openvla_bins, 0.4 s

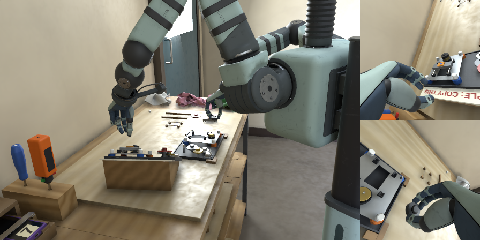R 142 -16 1270, 9 94 33, -84 -11 54, 20, tips 13 24 104, 21 56 105, 5 55 105, -9 36 47. L -152 31 883, 8 94 34, 58 24 -78, 20, tips 12 -23 104, 20 -56 106, 5 -55 105, -8 -34 55. Base. Camera 527, -6 -94 -35

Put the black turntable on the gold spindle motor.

115 149 82 127 115 123 16 128 128 128 128 128 128 128 128 128 128 128 128 128 128 128 128 128 128 64 128 128 128 128 128 128 128 128 128 128 128 128 128 128 128
